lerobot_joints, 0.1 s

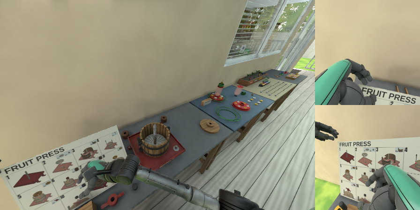R joints 24 7 -67 105 32 -48 54, 247 261 212, -42 63 -65, 83 55 0, 23, tips 15 20 124, 15 73 126, 6 44 74, -10 40 66, -21 39 60. L joints 99 143 -111 123 102 -25 32, 286 523 305, 58 -49 -65, -64 -77 1, 28, tips 15 -25 124, 24 -68 126, 6 -68 125, -10 -40 66, -22 -39 59. Torso joints 400. Base. Camera 93 -6 676, 81 -5 -58, -6 -100 0
{"right_j1.pos": 23.6, "right_j2.pos": 7.3, "right_j3.pos": -66.9, "right_j4.pos": 105.2, "right_j5.pos": 32.5, "right_j6.pos": -48.2, "right_j7.pos": 54.3, "right_grip.pos": 24, "right_thumb_x.pos": 15.2, "right_thumb_y.pos": 20.4, "right_thumb_z.pos": 124.1, "right_index_x.pos": 15.2, "right_index_y.pos": 73.2, "right_index_z.pos": 125.6, "right_middle_x.pos": 6.4, "right_middle_y.pos": 43.9, "right_middle_z.pos": 73.9, "right_ring_x.pos": -9.6, "right_ring_y.pos": 40.4, "right_ring_z.pos": 65.7, "right_little_x.pos": -21.1, "right_little_y.pos": 38.7, "right_little_z.pos": 59.6, "left_j1.pos": 99.5, "left_j2.pos": 143.2, "left_j3.pos": -111.2, "left_j4.pos": 122.9, "left_j5.pos": 101.5, "left_j6.pos": -25.4, "left_j7.pos": 32.5, "left_grip.pos": 29, "left_thumb_x.pos": 15.0, "left_thumb_y.pos": -25.4, "left_thumb_z.pos": 124.3, "left_index_x.pos": 23.7, "left_index_y.pos": -68.2, "left_index_z.pos": 125.6, "left_middle_x.pos": 6.2, "left_middle_y.pos": -67.8, "left_middle_z.pos": 125.1, "left_ring_x.pos": -10.0, "left_ring_y.pos": -40.4, "left_ring_z.pos": 66.3, "left_little_x.pos": -21.6, "left_little_y.pos": -39.0, "left_little_z.pos": 59.4, "t1.pos": 400.0, "forward.pos": 0.0, "left.pos": 0.0, "turn_left.pos": 0.0}

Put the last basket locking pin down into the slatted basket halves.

{"right_j1.pos": 26.3, "right_j2.pos": 1.5, "right_j3.pos": -71.6, "right_j4.pos": 97.5, "right_j5.pos": 38.4, "right_j6.pos": -45.7, "right_j7.pos": 47.9, "right_grip.pos": 24, "right_thumb_x.pos": 15.3, "right_thumb_y.pos": 20.2, "right_thumb_z.pos": 124.1, "right_index_x.pos": 15.1, "right_index_y.pos": 72.8, "right_index_z.pos": 125.6, "right_middle_x.pos": 6.4, "right_middle_y.pos": 43.9, "right_middle_z.pos": 73.9, "right_ring_x.pos": -9.6, "right_ring_y.pos": 40.4, "right_ring_z.pos": 65.5, "right_little_x.pos": -21.3, "right_little_y.pos": 39.2, "right_little_z.pos": 59.2, "left_j1.pos": 99.5, "left_j2.pos": 143.2, "left_j3.pos": -111.2, "left_j4.pos": 122.9, "left_j5.pos": 101.6, "left_j6.pos": -25.5, "left_j7.pos": 32.4, "left_grip.pos": 29, "left_thumb_x.pos": 14.4, "left_thumb_y.pos": -24.8, "left_thumb_z.pos": 124.5, "left_index_x.pos": 23.7, "left_index_y.pos": -68.1, "left_index_z.pos": 125.6, "left_middle_x.pos": 5.5, "left_middle_y.pos": -67.7, "left_middle_z.pos": 124.8, "left_ring_x.pos": -10.1, "left_ring_y.pos": -40.3, "left_ring_z.pos": 65.6, "left_little_x.pos": -20.7, "left_little_y.pos": -39.1, "left_little_z.pos": 58.7, "t1.pos": 400.0, "forward.pos": 0.1, "left.pos": 0.0, "turn_left.pos": 0.0}
